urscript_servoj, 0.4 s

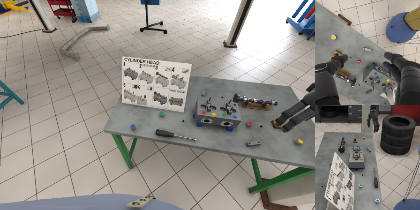R joints -39 125 38 126 -70 18 25, 587 -391 1082, -3 0 -100, -60 80 2, 99, tips 0 -66 177, 15 56 178, -15 56 178. Torso joints 725. Base. Head 18 49. Camera 129 16 1537, 62 21 -76, 31 -95 -1
servoj([-0.6838, 2.1766, 0.6696, 2.2071, -1.2168, 0.3193, 0.4281])
rq_move(88)
set_thumb([0.000, -0.066, 0.177])
set_index([0.015, 0.056, 0.178])
set_middle([-0.015, 0.056, 0.178])
set_torso([0.725])
set_base([0.000, 0.000, 0.0000])
set_head([0.3162, 0.8546])

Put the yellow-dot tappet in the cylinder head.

servoj([-0.7415, 2.1461, 0.5555, 2.0755, -1.1570, 0.2422, -0.2544])
rq_move(140)
set_thumb([0.000, -0.051, 0.177])
set_index([0.015, 0.036, 0.178])
set_middle([-0.015, 0.036, 0.178])
set_torso([0.726])
set_base([0.000, 0.000, -0.0002])
